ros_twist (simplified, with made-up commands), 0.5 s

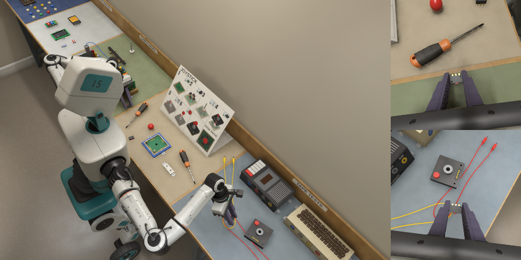R 385 -590 123, 20 -37 -90, -85 -53 3, 27. L 324 308 19, 2 -44 -90, -100 -5 0, 27. Base. Camera -99 -915 1483, 36 48 -80, 83 -55 5

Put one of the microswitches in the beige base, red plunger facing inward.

right_twist: {linear: {x: -0.012, y: 0.240, z: 0.026}, angular: {x: 0.07, y: 0.02, z: 0.44}}
right_gripper: {position: 0.000}
left_twist: {linear: {x: 0.000, y: 0.000, z: 0.000}, angular: {x: 0.00, y: 0.00, z: 0.00}}
left_gripper: {position: 0.000}
cmd_vel: {linear: {x: 0.000, y: 0.000}, angular: {z: 0.000}}
